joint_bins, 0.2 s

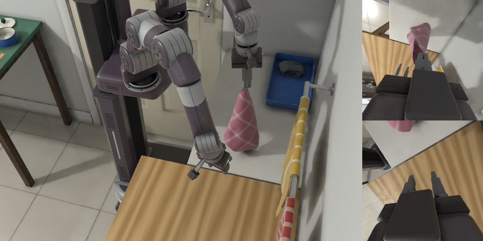R joints 43 27 37 87 28 41 -138, 374 -387 957, 11 32 -94, 95 -32 0, 43. L joints -43 30 8 84 1 49 141, 415 -146 1116, 11 -11 -99, 98 15 9, 2. Torso joints 786. Base. Camera 504 -1157 2070, -20 63 -75, 96 26 -4

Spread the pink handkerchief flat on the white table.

130 128 127 128 115 121 136 117 120 124 130 133 126 120 176 0 128 128 128 128
